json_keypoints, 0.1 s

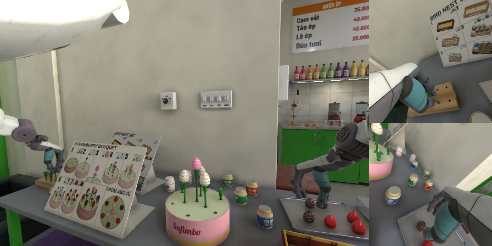R 743 -471 93, 2 0 -100, 79 62 1, 44, tips 21 25 153, 33 90 154, 9 90 155. L 609 663 108, 1 0 -100, -97 -26 -1, 1, tips 22 -46 152, 33 -65 154, 9 -70 154. Base. Camera 34 -296 417, 92 37 -9, 37 -93 -2
{"right": {"points": [740.8, -471.3, 212.9, 717.4, -491.0, 92.5, 767.9, -451.3, 93.3], "thumb": [21.5, 25.4, 153.1], "index": [33.5, 89.9, 154.4], "middle": [9.0, 90.2, 154.6]}, "left": {"points": [608.0, 663.7, 227.9, 598.5, 660.5, 107.9, 619.0, 666.1, 108.0], "thumb": [21.8, -45.9, 152.4], "index": [33.1, -65.4, 154.4], "middle": [8.8, -69.6, 154.0]}, "base": [0.0, 0.0, 0.000]}

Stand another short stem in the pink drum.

{"right": {"points": [740.8, -471.2, 212.5, 717.4, -490.9, 92.1, 767.8, -451.3, 92.9], "thumb": [21.4, 25.6, 153.1]}, "left": {"points": [607.2, 664.0, 265.8, 598.0, 660.7, 145.8, 617.3, 665.9, 145.8], "thumb": [23.1, -56.3, 149.1], "index": [31.8, -59.8, 152.4], "middle": [8.3, -63.7, 151.6]}, "base": [0.0, 0.1, 0.000]}
